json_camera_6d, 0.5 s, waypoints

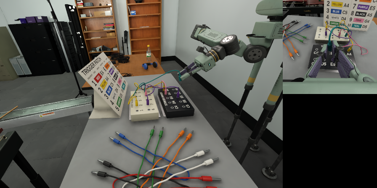R 214 -92 674, -80 55 25, -9 -53 85, 13. Base. Camera 447, -6 -87 -49
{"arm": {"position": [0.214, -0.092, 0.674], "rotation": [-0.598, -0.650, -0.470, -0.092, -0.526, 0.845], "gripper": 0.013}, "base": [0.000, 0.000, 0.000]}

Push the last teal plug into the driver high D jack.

{"arm": {"position": [0.227, -0.034, 0.680], "rotation": [-0.524, -0.724, -0.448, -0.073, -0.486, 0.871], "gripper": 0.000}, "base": [0.000, 0.000, 0.000]}
